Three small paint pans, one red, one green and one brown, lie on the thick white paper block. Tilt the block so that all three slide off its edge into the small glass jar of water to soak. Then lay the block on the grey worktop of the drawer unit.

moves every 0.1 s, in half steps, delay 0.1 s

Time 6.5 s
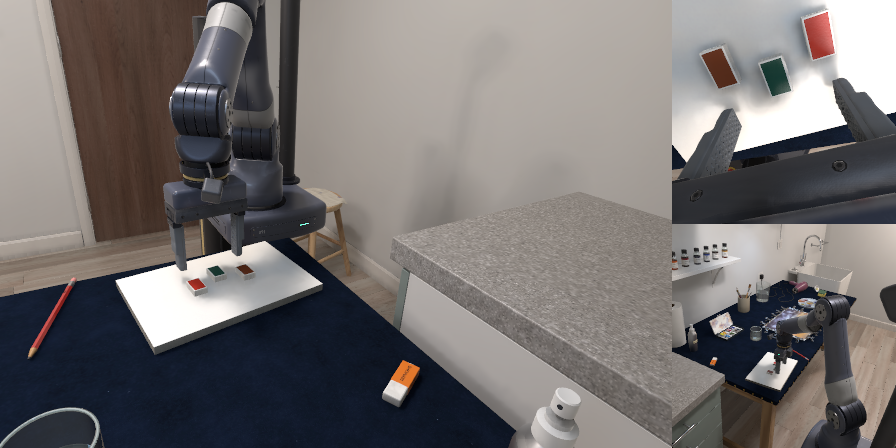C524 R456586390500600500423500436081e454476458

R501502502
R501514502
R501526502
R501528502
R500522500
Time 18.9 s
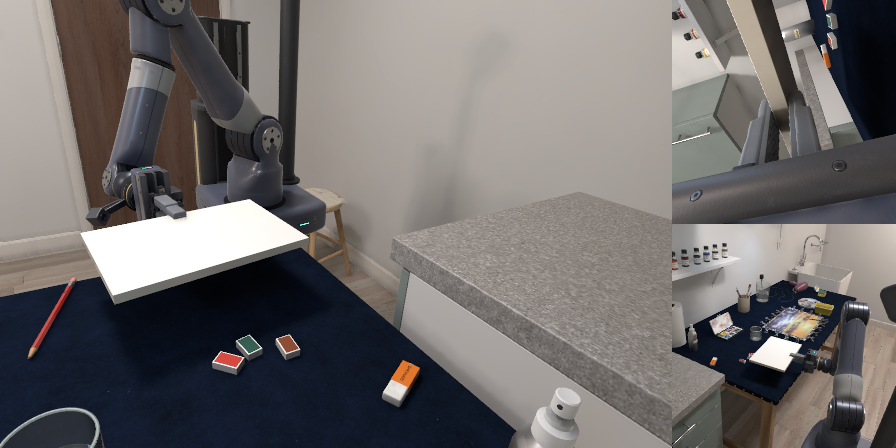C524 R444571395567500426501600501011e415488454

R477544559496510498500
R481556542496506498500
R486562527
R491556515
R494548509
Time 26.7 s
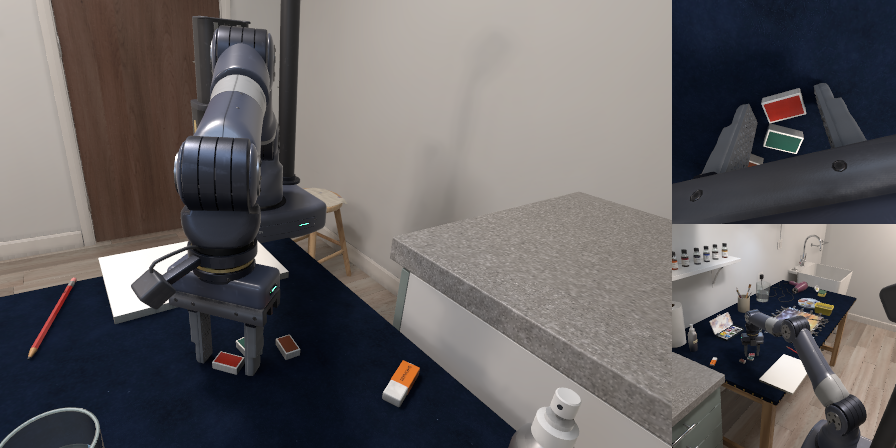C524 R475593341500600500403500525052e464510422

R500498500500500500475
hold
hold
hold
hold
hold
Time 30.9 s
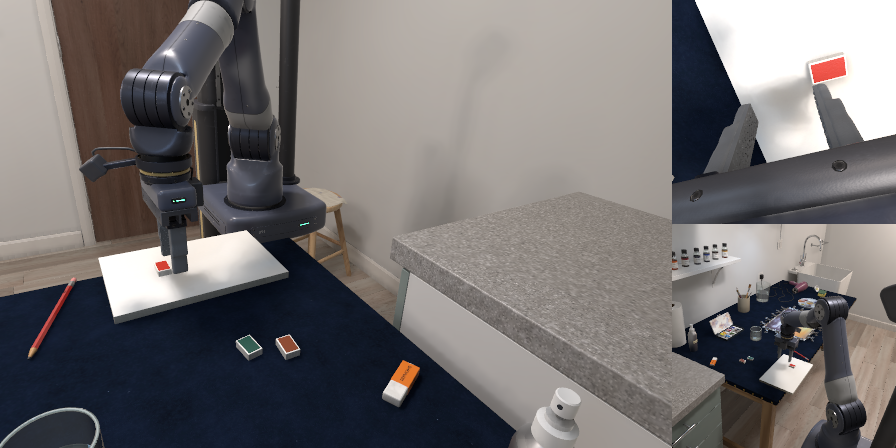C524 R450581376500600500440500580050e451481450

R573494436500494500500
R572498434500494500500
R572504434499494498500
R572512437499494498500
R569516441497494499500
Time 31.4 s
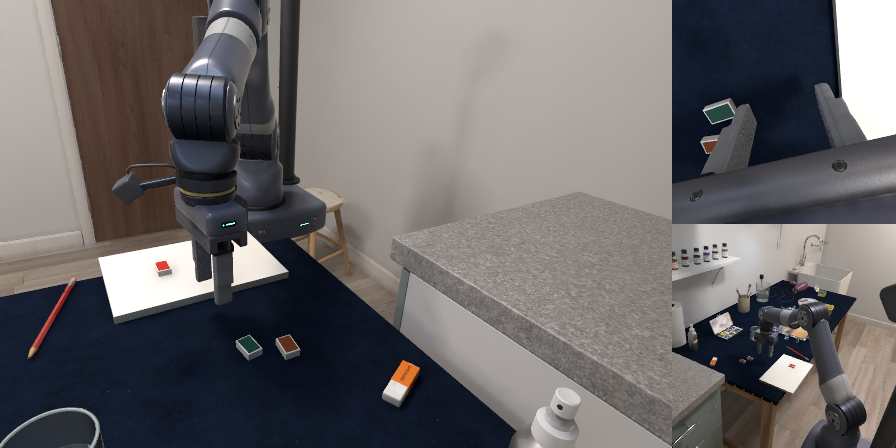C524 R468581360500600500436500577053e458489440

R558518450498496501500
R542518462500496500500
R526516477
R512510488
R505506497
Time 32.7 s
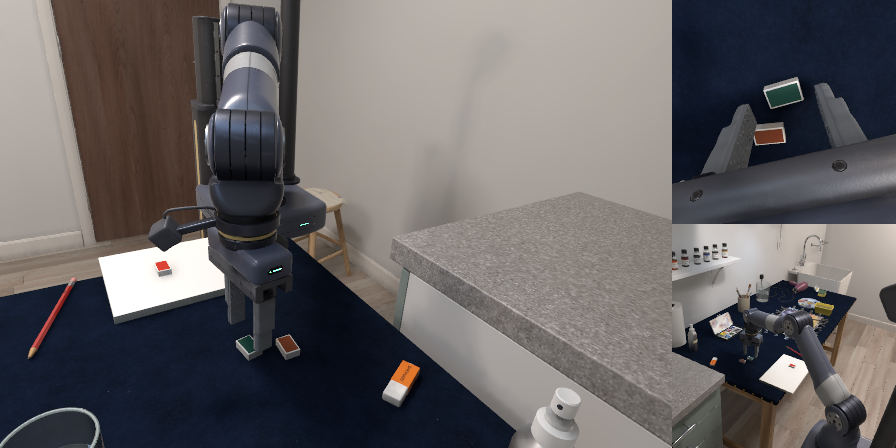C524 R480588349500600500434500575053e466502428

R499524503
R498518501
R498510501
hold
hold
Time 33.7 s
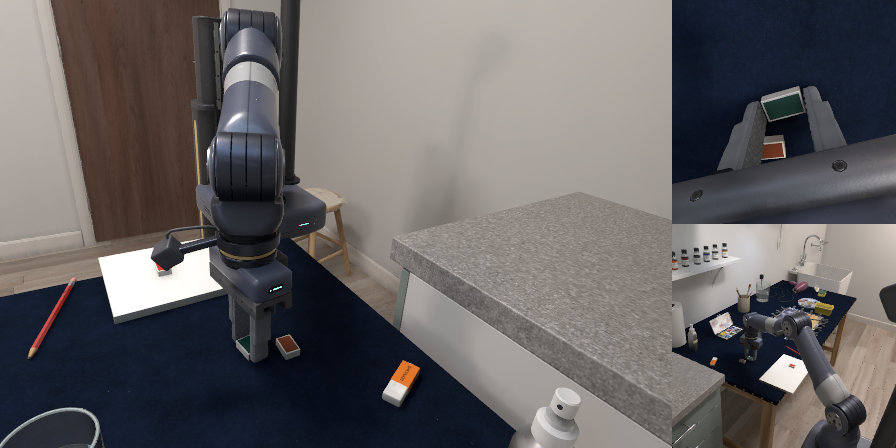C524 R480593349500600500434500575032e466504427

hold
R498498501499500498494
R498492504
R496486505
R492474510
R487466517
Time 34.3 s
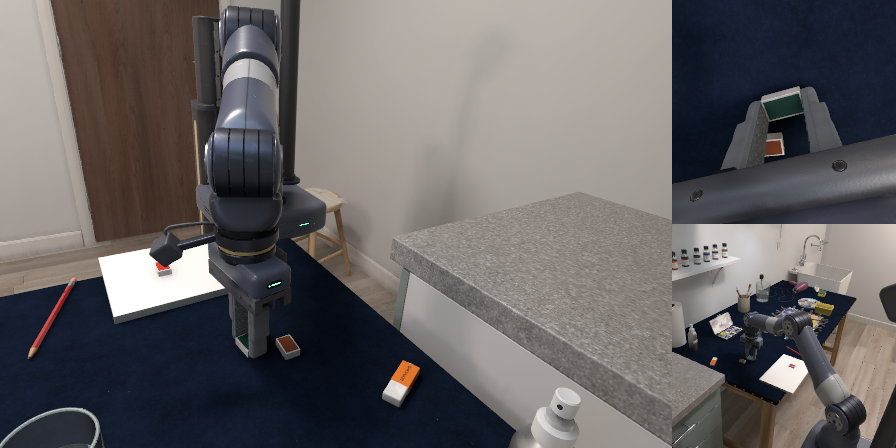C524 R480591349501600500434501575031e466503428

R476460534500502500500
R462462549501504502500
R450468564501506502500
R445474574500506500500
R442484581500506500500
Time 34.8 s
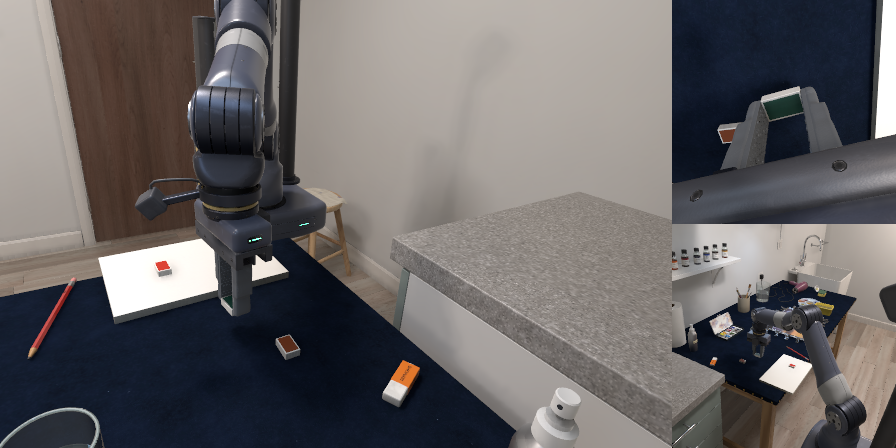C524 R470582361500600500436500577031e460488441

R438492583500506500500
R439502580500506500500
R441510579501506502500
R445516574501506502500
R449520566502506499500
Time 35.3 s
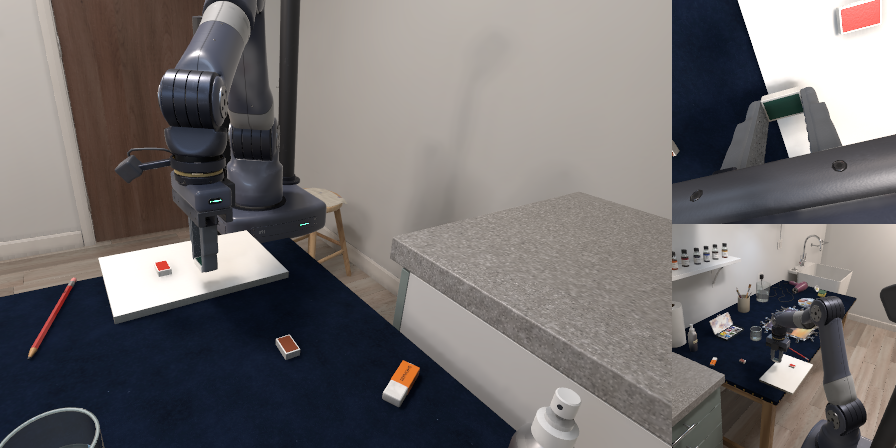C524 R456581381500600499440501580031e454478454

R461522552502504499500
R474524537500504500500
R487522520
R493520507
R498514501
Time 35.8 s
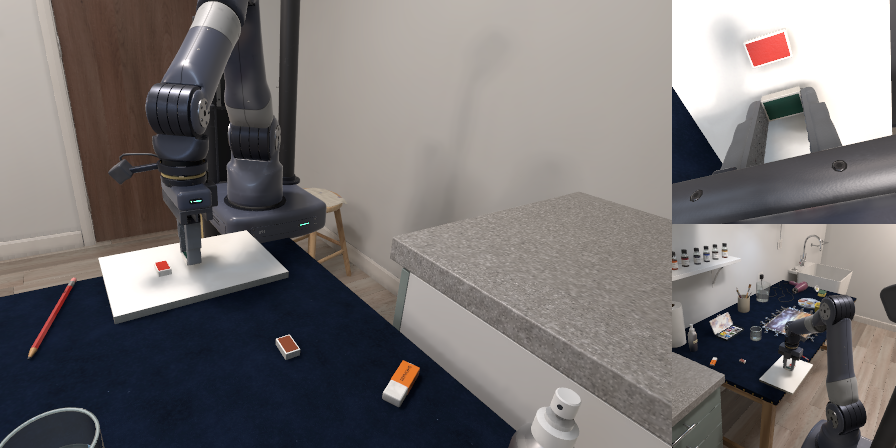C524 R447588393501600500443501582031e450476459

R500508500
hold
R500502500
hold
hold
R500500500
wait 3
R500500500500500500513
hold
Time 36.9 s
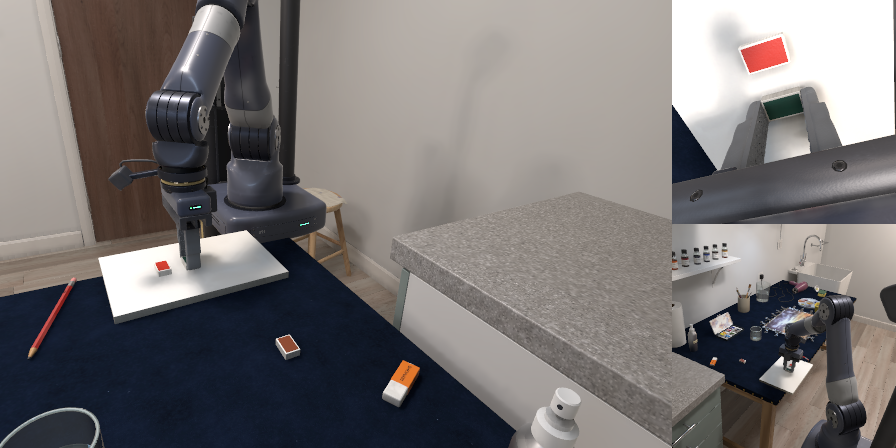C524 R446589393501600500443500582032e450476458

hold
hold
R498496501
R501492502
R503484498500500500506
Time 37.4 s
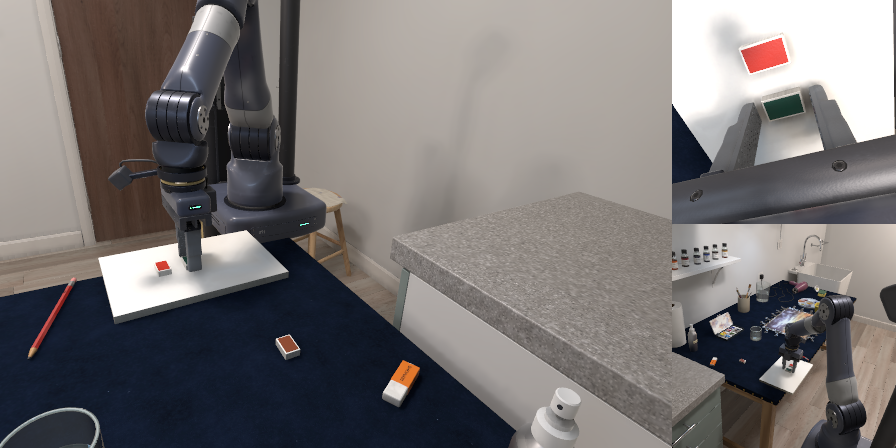C524 R446589393501600500443500582044e450476458

R513476490
R524470478500500500505
R542470462500502500500
R556476447
R568482435500502500500
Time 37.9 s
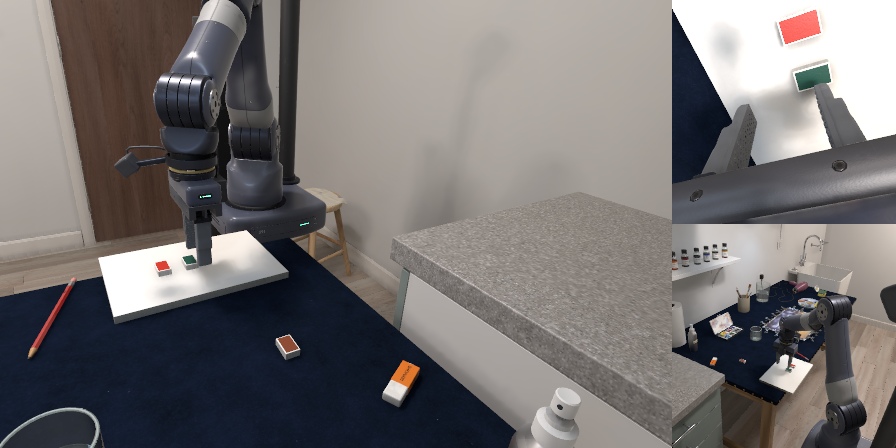C524 R455582385500600500444500583052e454477456

R573486432500504500500
R576492430
R576498430499502498500
R575504431499502498500
R575510431
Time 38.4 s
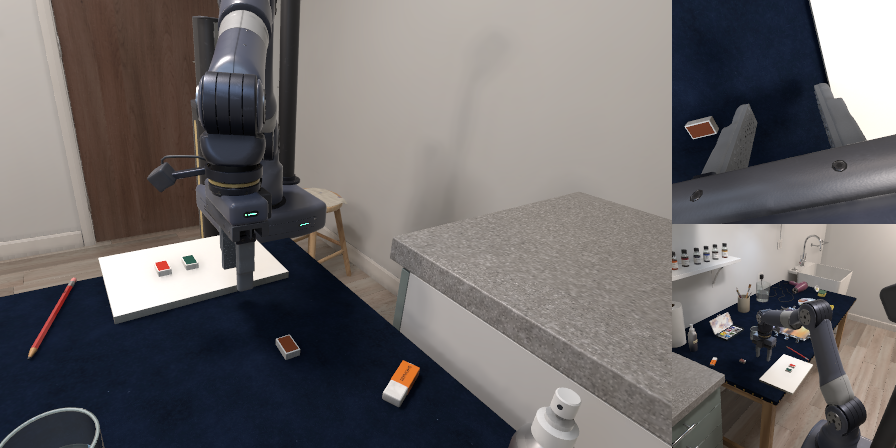C524 R474580368500600500446500584052e461484445

R571514433498502501500
R565516441498504501500
R550518455
R534518467499502498500
R517514482
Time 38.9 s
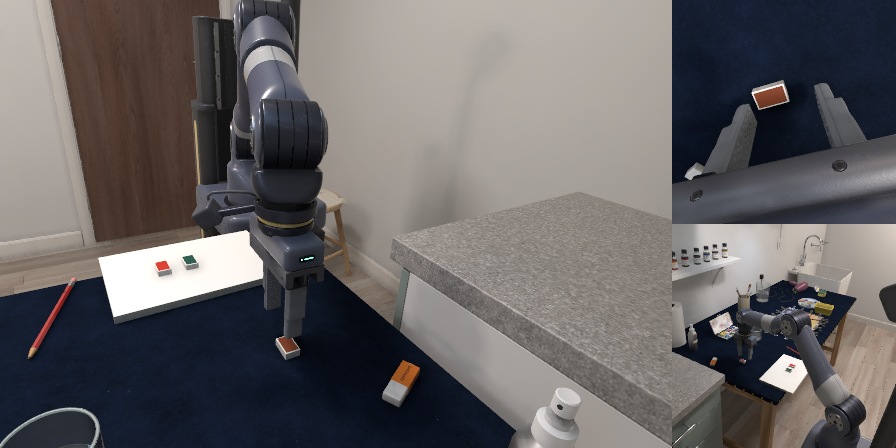C524 R491585352500600500448499585052e470500431

R506508494
hold
hold
hold
R499504503
R499510503
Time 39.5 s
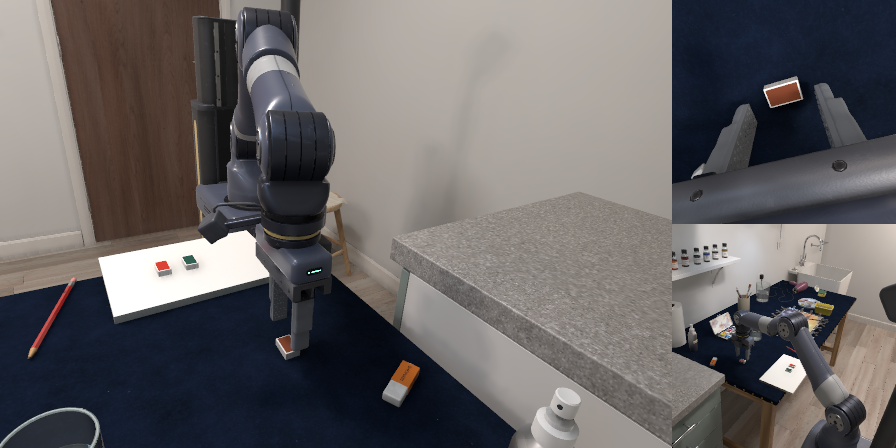C524 R492587350500600500448500586052e471503429

R498518501
R498524501
R498522501
R499512503
R499504503
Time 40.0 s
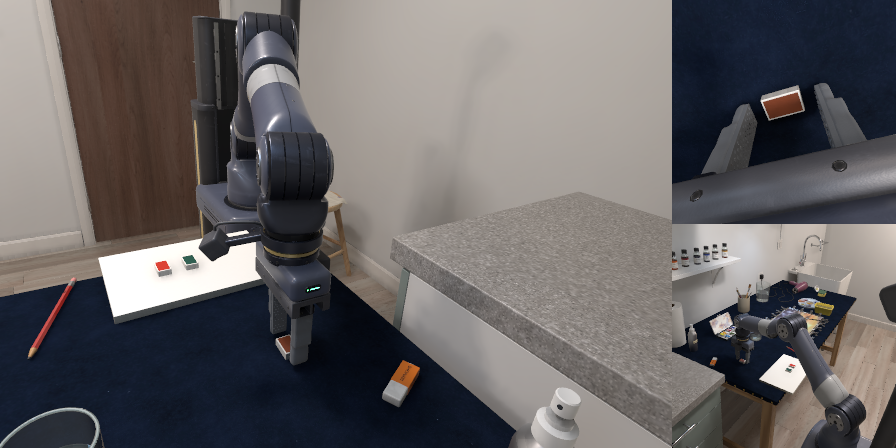C524 R492593350500600500448500586052e472505428

hold
R500498500
R500498500500500500475
hold
hold
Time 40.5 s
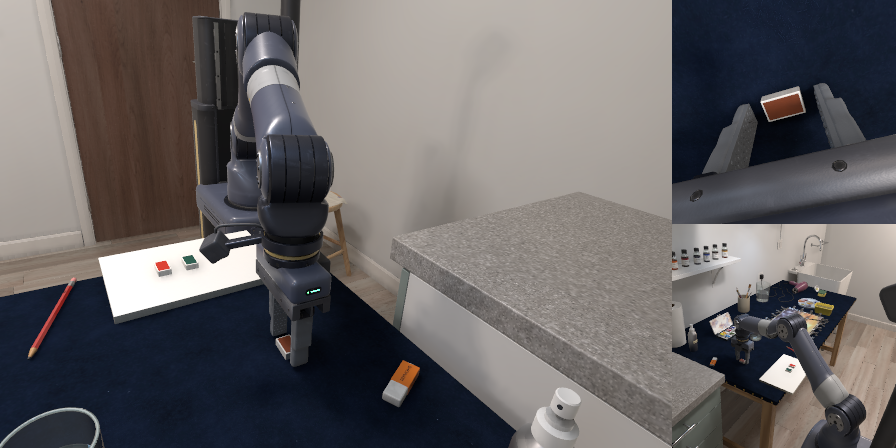C524 R492593350500600500448500586047e472505428

hold
hold
hold
R498494501
R498488504500500500494
R494478509
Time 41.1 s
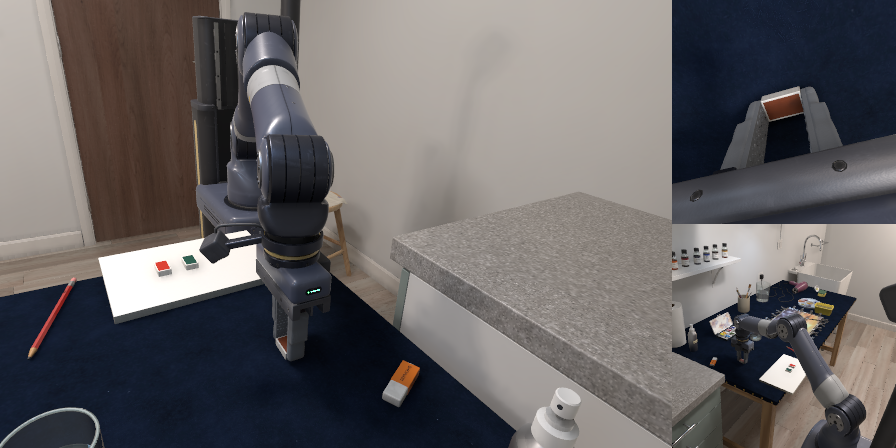C524 R492593350500600500448500586031e472505428

R489468516
R478462530500498500500
R466462547
R452466563500498500500
R442472578
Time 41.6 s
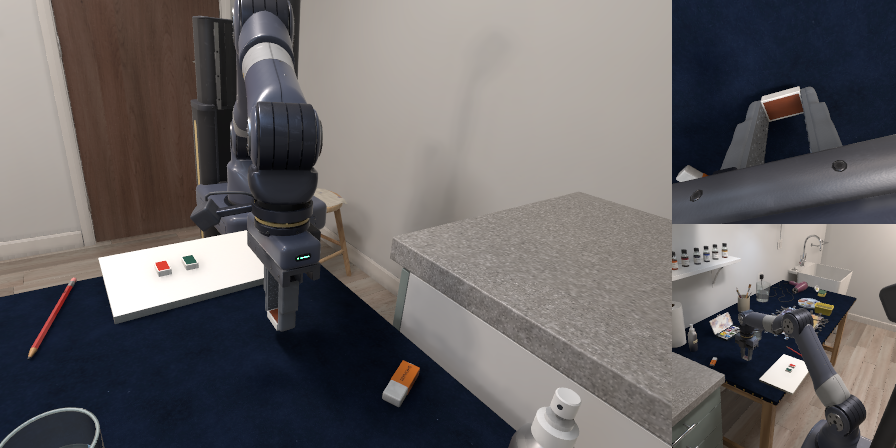C524 R486584358500600500447500585031e467492437

R437480585500498500500
R437488585500496500500
R436498586
R436506584503498501500
R440512582503496501500
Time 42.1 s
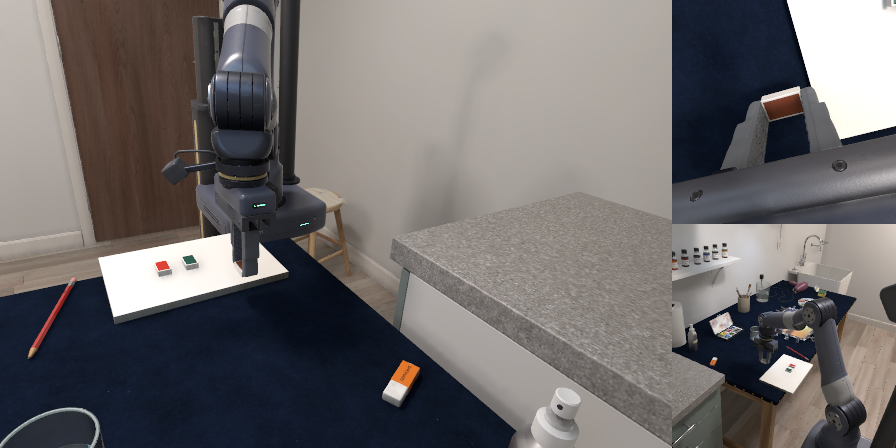C524 R471580379501600499446501584031e460480452

R441518579
R450520568500498500500
R461522552
R475524532
R488524515
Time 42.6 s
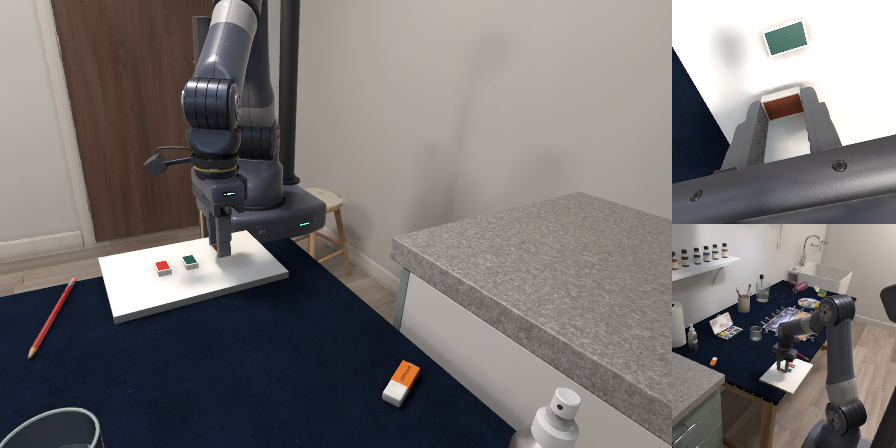C524 R457585398501600500444501583031e454473464

R496520505
R499512503
R500506500
hold
hold
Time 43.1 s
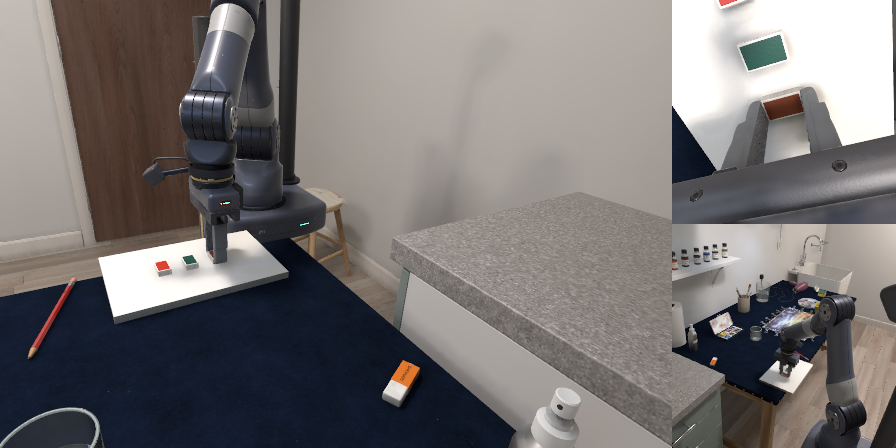C524 R456589400500600500444500583031e454474463

R500500500
hold
hold
hold
R500500500500500500513
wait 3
R498496501
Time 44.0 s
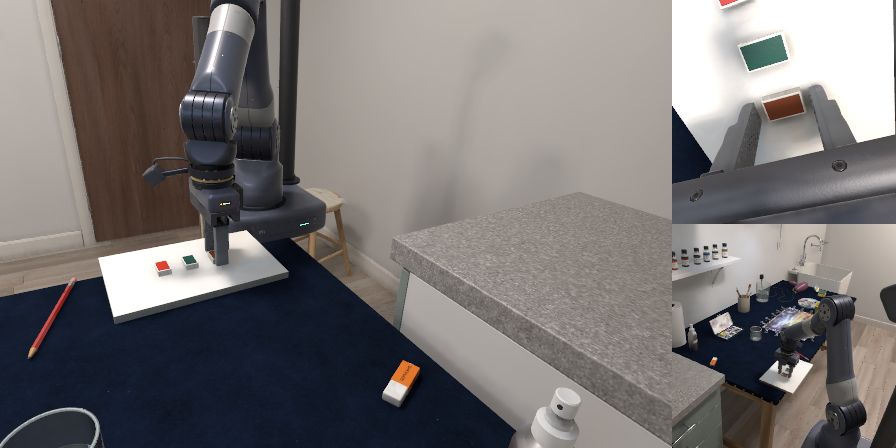C524 R456590400500600500444500583044e454474463

R500490500
R499484503497500499504
R494474506496500498500
R487468510491500494500
R478470518484500489500
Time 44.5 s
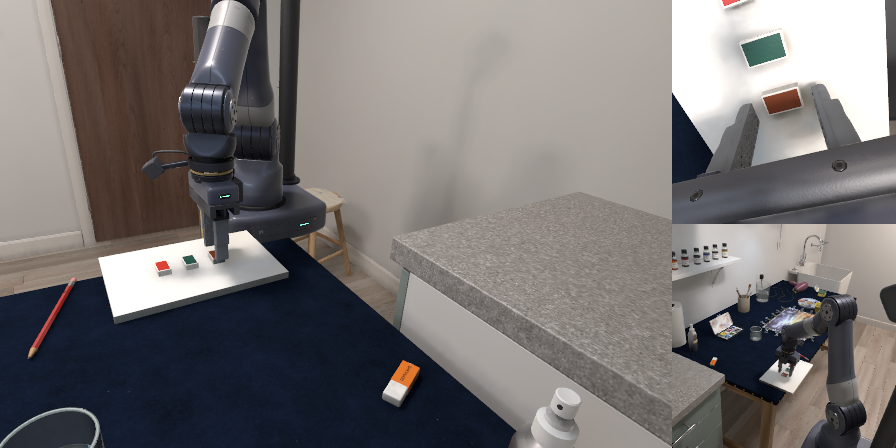C524 R455586400501600499444502583048e453472466

R471478525476500484500
R465484531471498480500
R462490533470498478500
R461494531470500478500
R463498528469500479500
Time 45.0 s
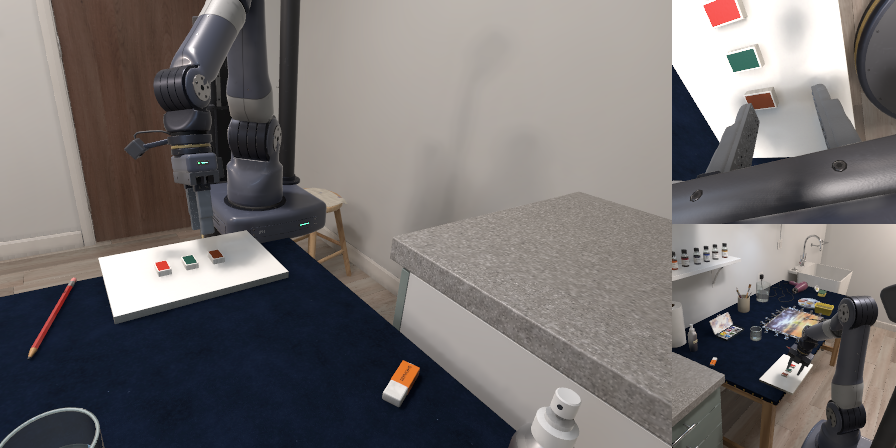C524 R446580408519595474446532578048e449467485

R466502525468500478500
R468506524468500478500
R470510521469498479500
R472510520469498479500
R474510518468500478500
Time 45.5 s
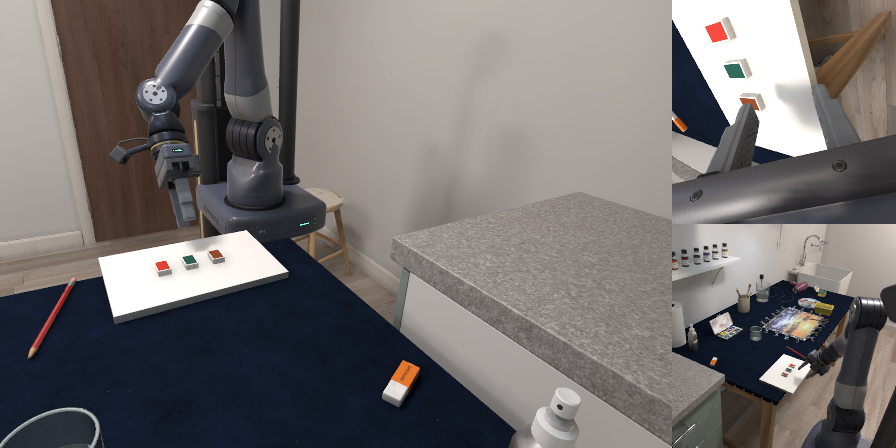C524 R438581414535579450455561566048e444467487

R474512516468500478500
R480514510469500479500
R489516505469500479500
R497520499469500479500
R500522496469500479500
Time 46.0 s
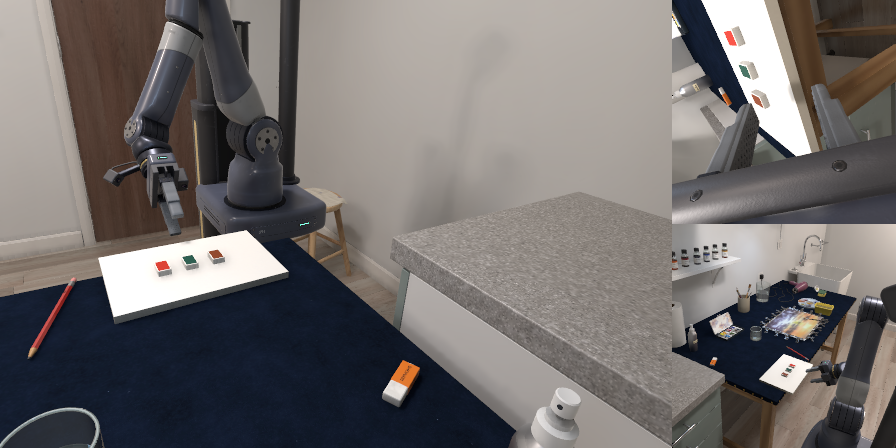C524 R432586418549549428473587541048e418477473

R504524495468500478500
R506524494469500479497
R508520490470500481500
R511514484473498483500
R516508476479498485500
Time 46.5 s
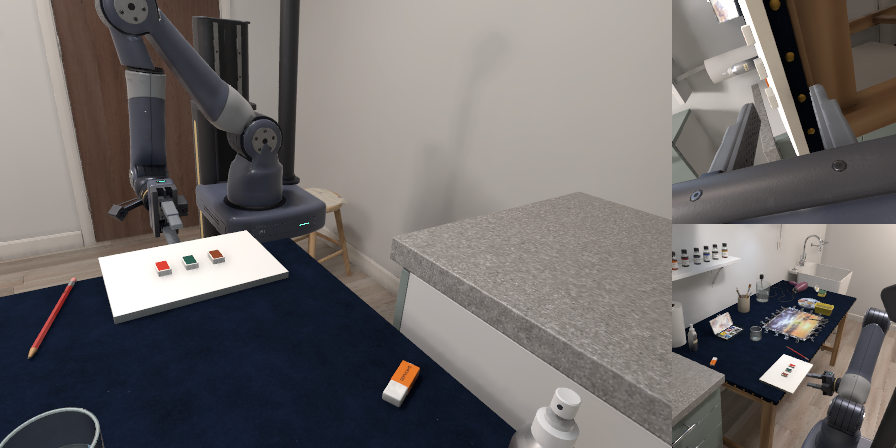C524 R433592416555516418491599513045e395499459

R523504472484500489495
R523500469488500491500
R523496472491500494500
R516496481495500496500
R508498490
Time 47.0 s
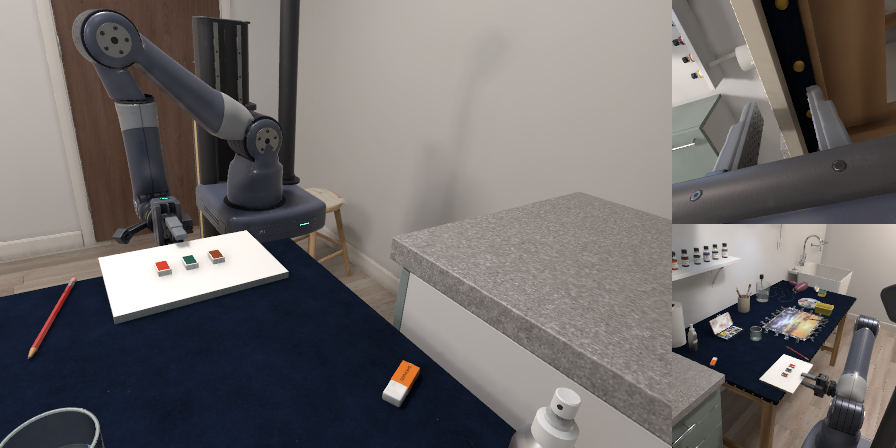C524 R438592408557501418499600501040e396507449

R502500496499500498500
R502500499
hold
hold
hold
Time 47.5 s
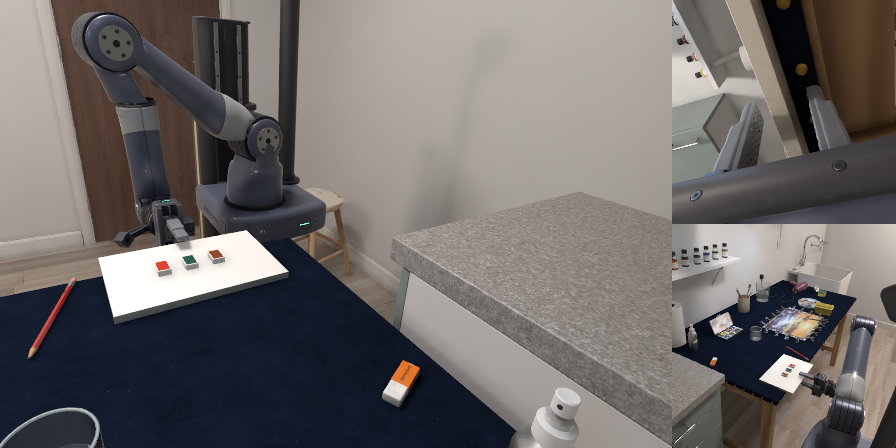C524 R439592407557500418501600500040e397508447

hold
hold
R502500499
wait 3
R502500496498500501488
R504498491499500503460
R505498492
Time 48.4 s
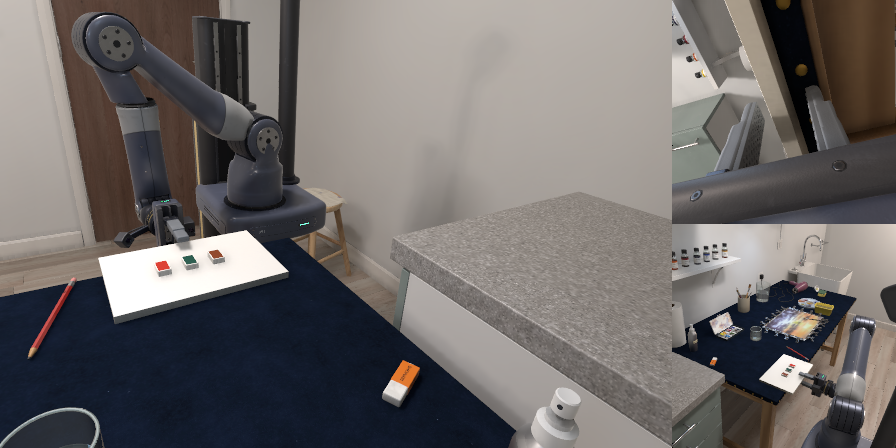C524 R439592407557499418500600500034e397509446

hold
hold
R500498500
hold
hold
hold
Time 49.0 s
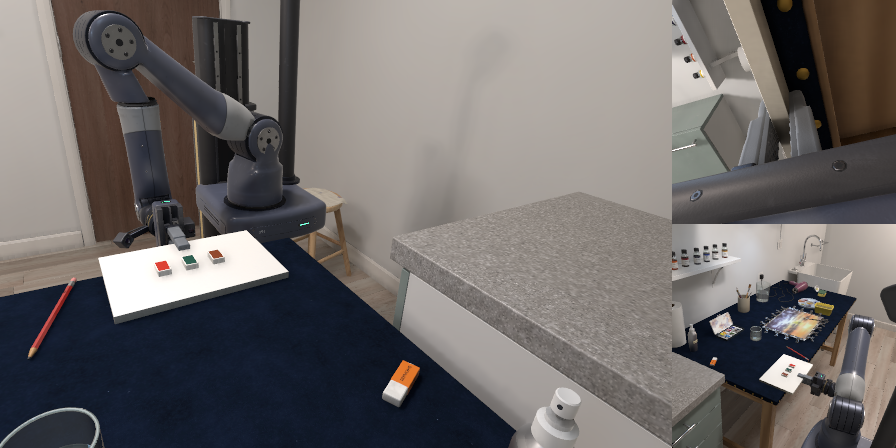C524 R440592405557500418500600500012e398508446

R500494500
R500488500
R502474499
R505460497
R510444489
R513434480496498498500
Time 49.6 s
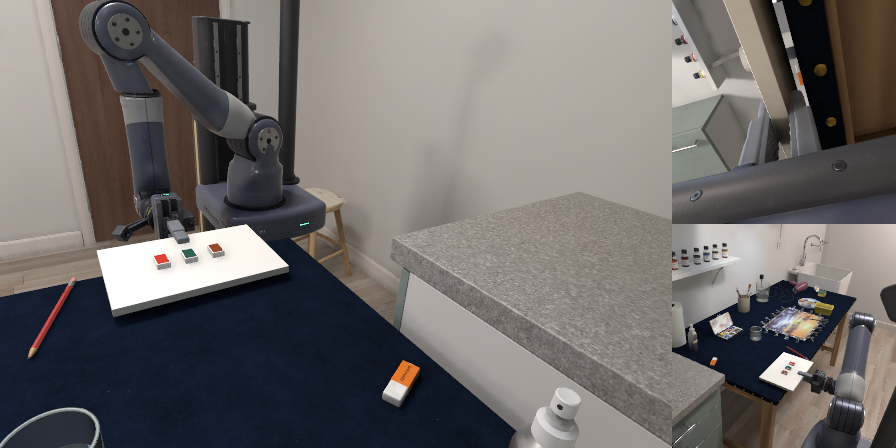C524 R440587405557501418499600501012e402502448

R520434467498494497500
R522440451498492497500
R522452437498488497500
R523464423501482497500
R525474414501478497500
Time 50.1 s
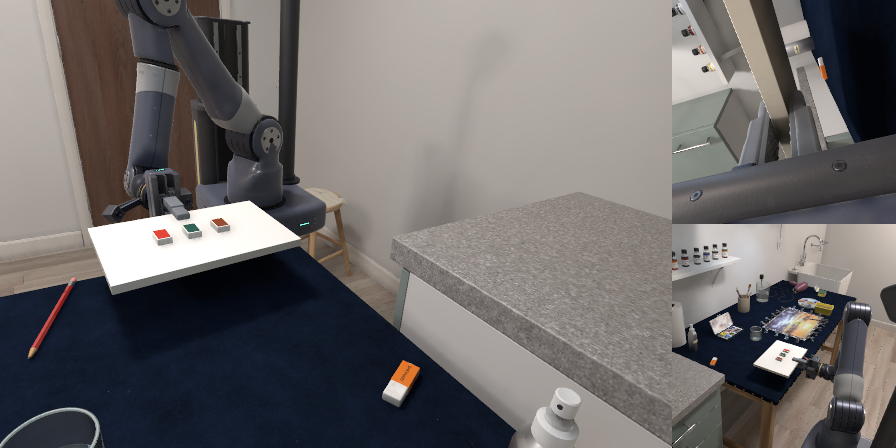C524 R445571391563501422501600501012e420487451

R525482407501476497500
R523488408502476496500
R521490412501478494500
R520494415500478496500
R520498417501480497500
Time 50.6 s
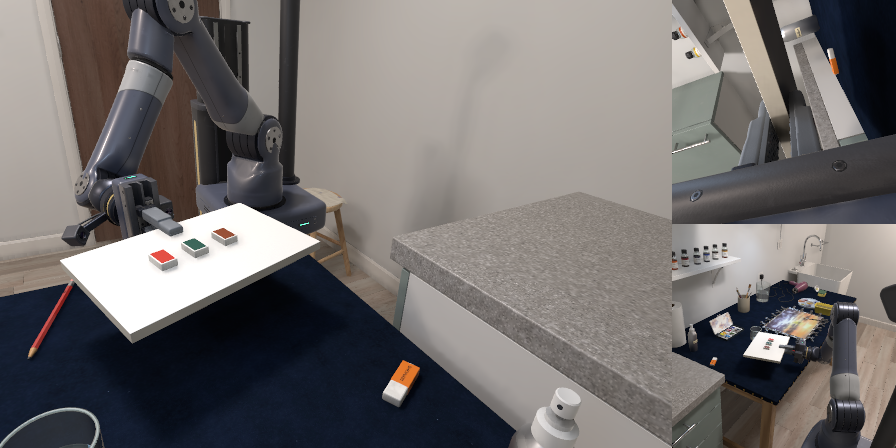C524 R451567369578501437502600504012e424492443

R519500420501480497500
R516502427502482496500
R513502438502484496500
R510502452500488496500
R507500470498492497500
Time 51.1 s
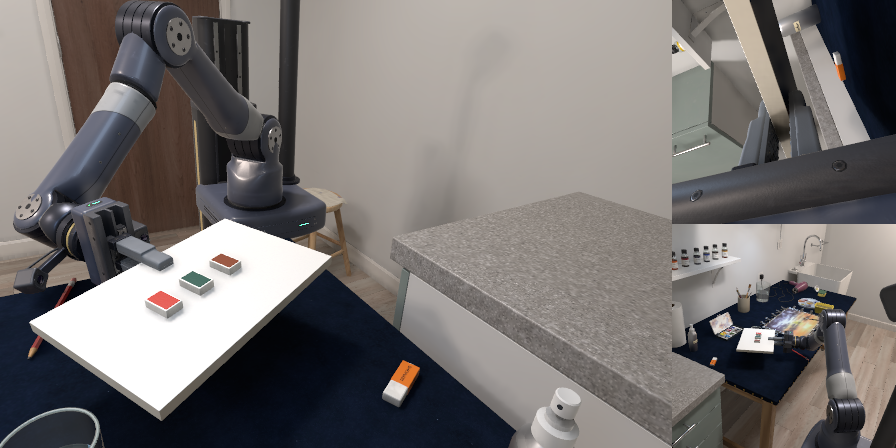C524 R457568347589501454503600508012e426507429

R503500482
R500498493499498498500
hold
hold
hold
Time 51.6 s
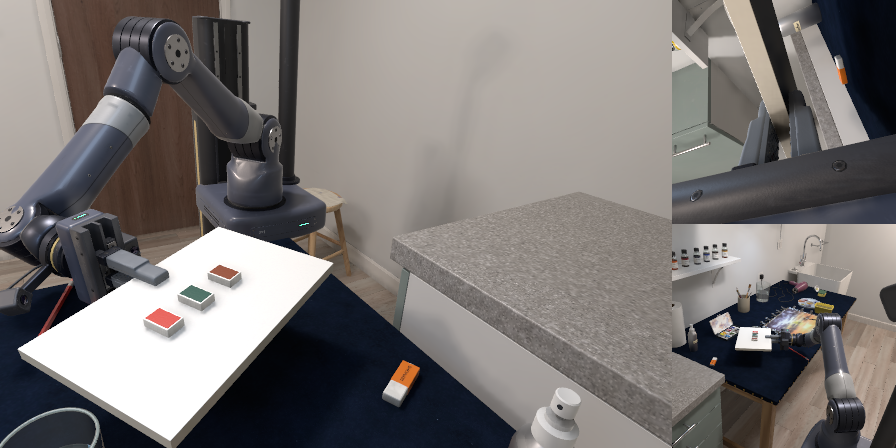C524 R457568343590501457503600508012e426510427

R501496502
hold
R501494502
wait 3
R499496503503502493500
R497494499508502490500
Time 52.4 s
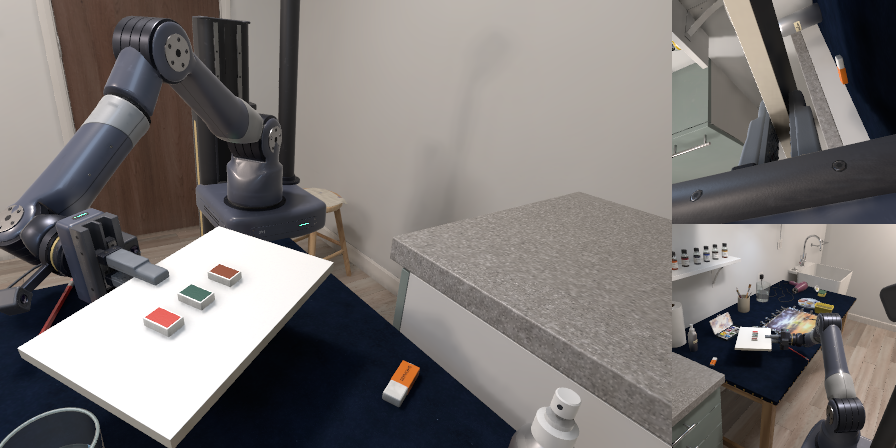C524 R458568343590501457503600508012e426509427

R496486498514500489500
R498478497520500487500
R496468493526500484500
R495460489529500482500
R493456488532500483500
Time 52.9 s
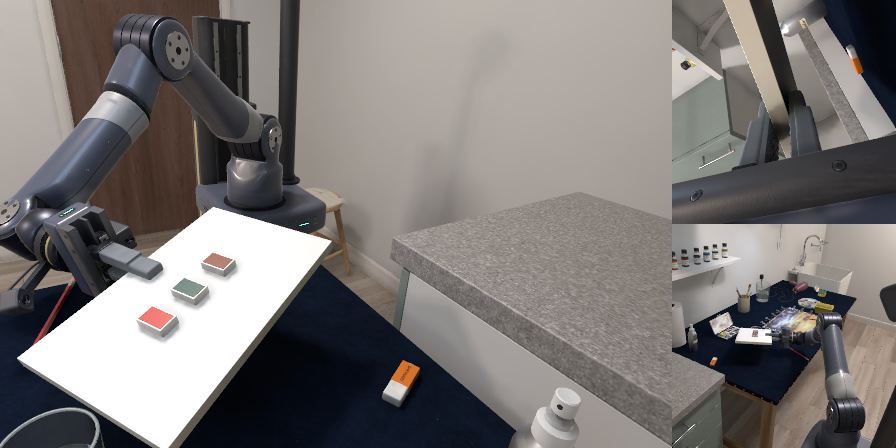C524 R457564342590499456513596525012e426508428

R492458486532500483500
R491464485529500482500
R493472485524500485500
R496480493514500492500
R499488498506500494500
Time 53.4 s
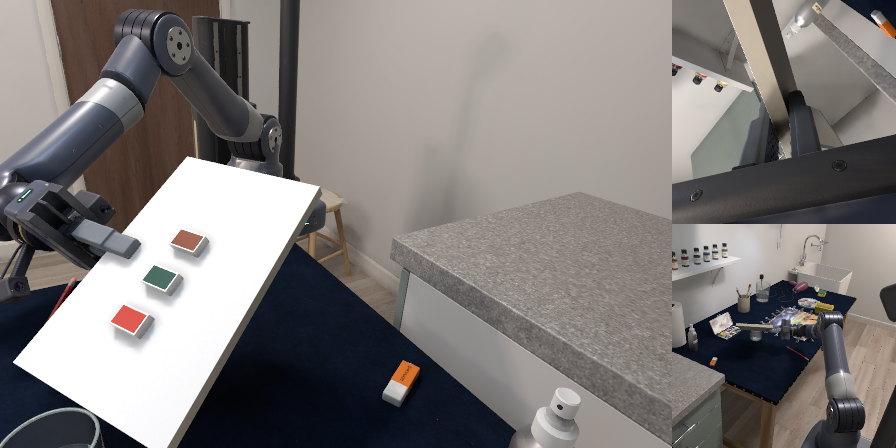C524 R454555337590499456526581552012e426507429

R500494500
hold
hold
hold
hold
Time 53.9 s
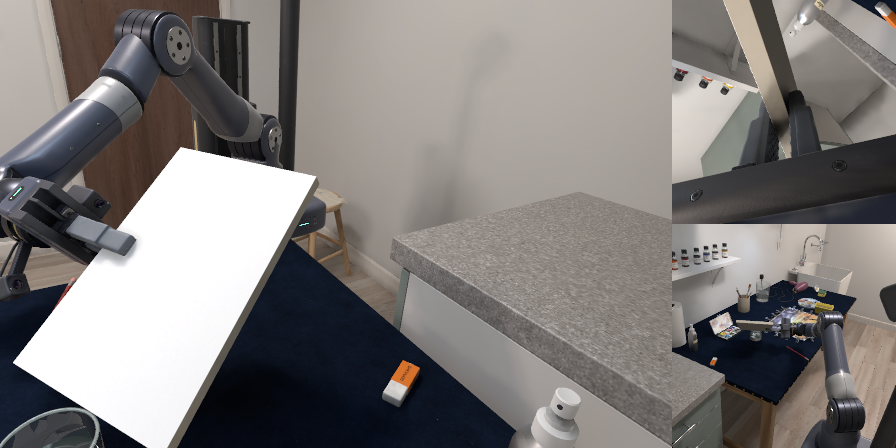C524 R454554337590499456527580553012e426507429

R505496504497498499500
R509494506493496500500
R517494508485492502500
R525494510479490504500
R533496512475486506500
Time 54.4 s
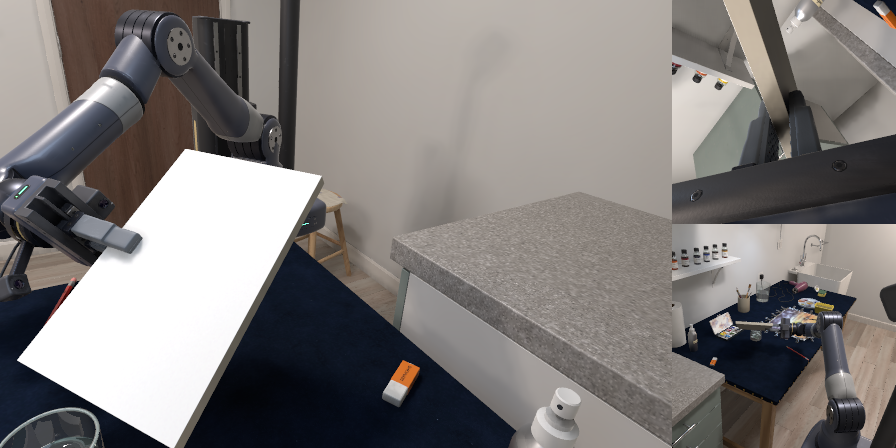C524 R456554338591498459524583550012e427507428

R539494514471484506500
R540494515468484505500
R543494516468482505500
R545496517471482506500
R552498520473482505500
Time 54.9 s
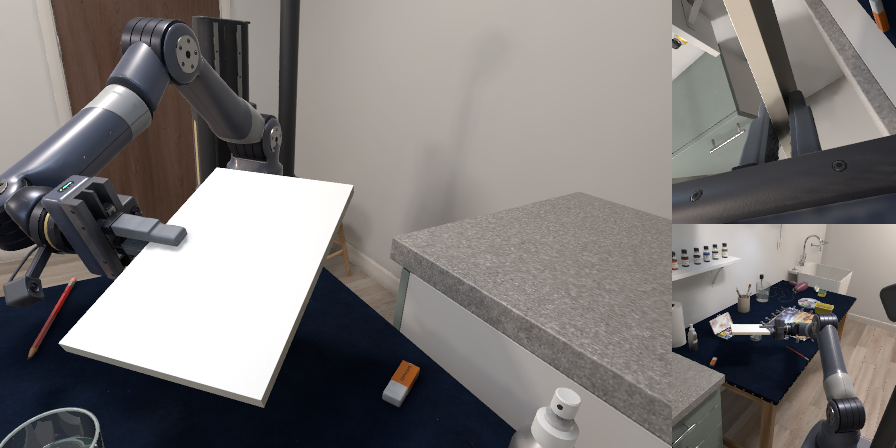C524 R467553341597496474511595528012e430510425

R563500522476480503500
R576502524480478503500
R588506528487478501500
R596510530490478499500
R600510533492476498500
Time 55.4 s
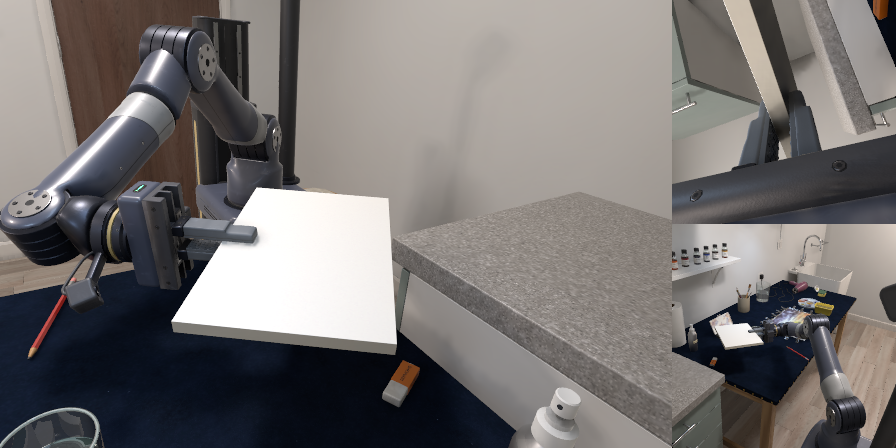C524 R488555347600498496503600509012e442513421

R602510531492476498500
R603510533493476500500
R602512531494476499500
R596512530494476499500
R591512529494478499500
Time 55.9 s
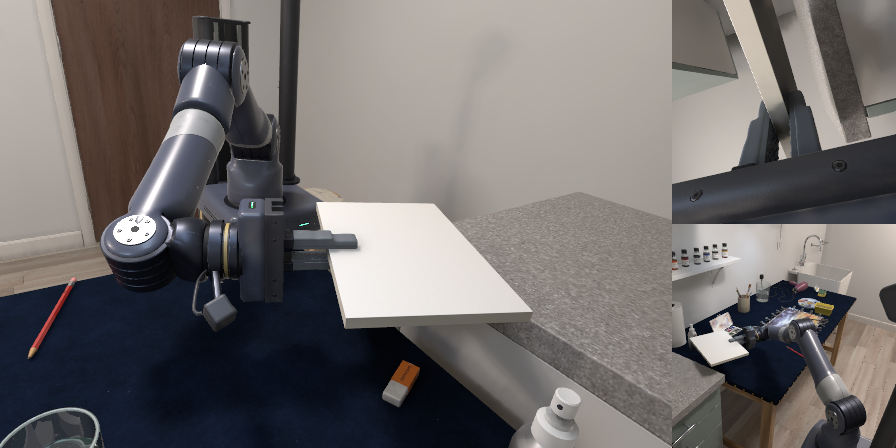C524 R513559354598499517501600503012e454517418

R578512525496482498500
R569512521498486497500
R562514521499486498500
R556514519499488498500
R547512516501490497500
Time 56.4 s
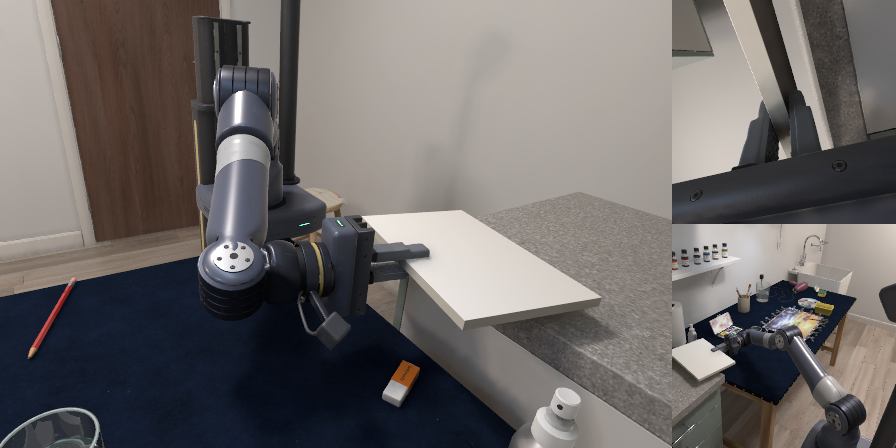C524 R536564361593500536500600499012e469527415

R538508512501492497500
R524504509
R513502506502498499500
R505498504502498499500
hold
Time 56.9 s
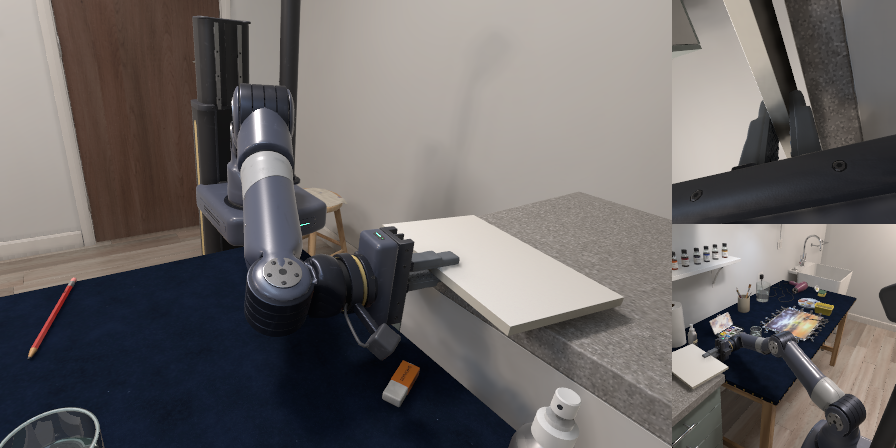C524 R544566363591500541500600500012e473531415

hold
hold
hold
hold
R497496499
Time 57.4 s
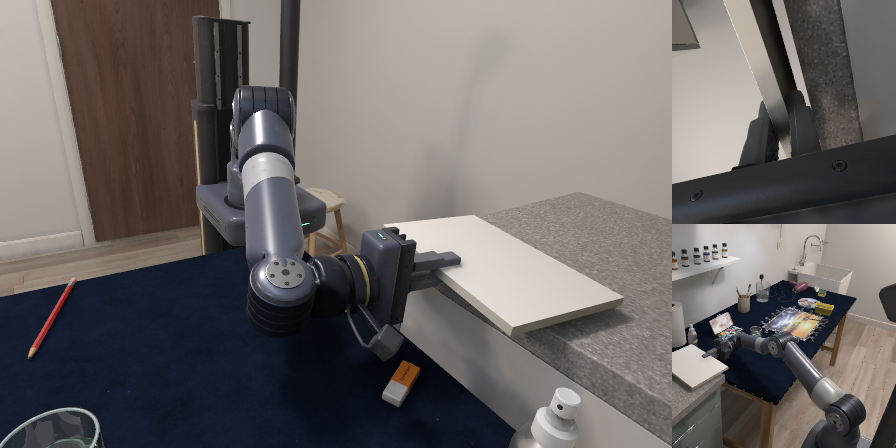C524 R544566363591500541500600500012e473531415

hold
hold
hold
R498500504
R498504504
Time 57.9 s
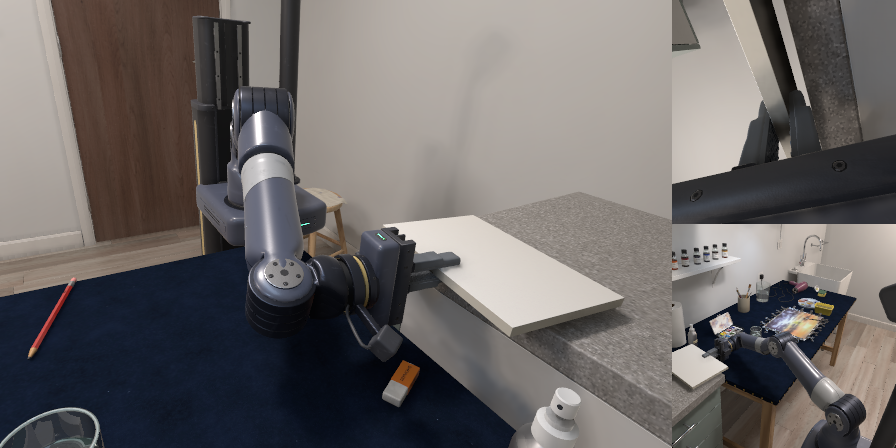C524 R544566363591500541500600500012e473531415

R499506503
R499508503
R499508503
R499508503
R499508503
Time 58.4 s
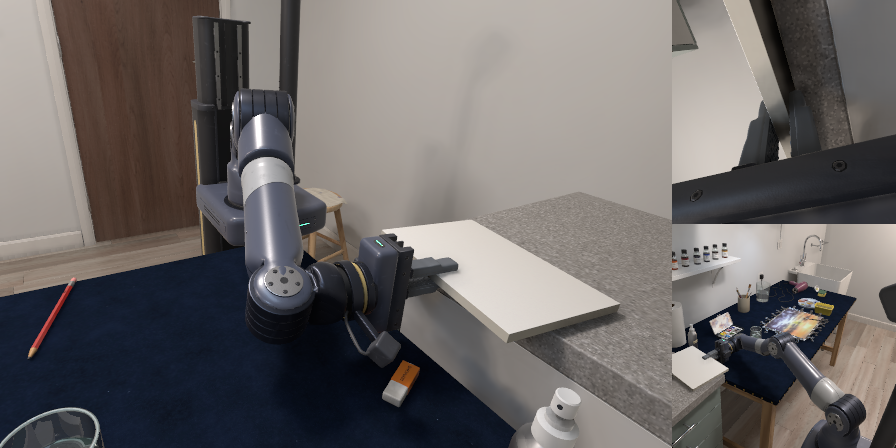C524 R544569363591500541500600500012e473533414

R498508501
R498510501
R498498501500500500500
hold
hold
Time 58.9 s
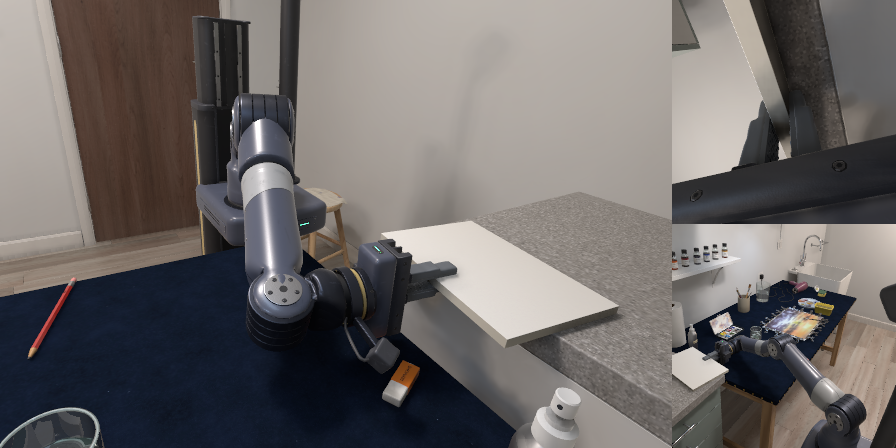C524 R544570364591498541501600501012e473534414

hold
hold
hold
R499498503499500503515
hold
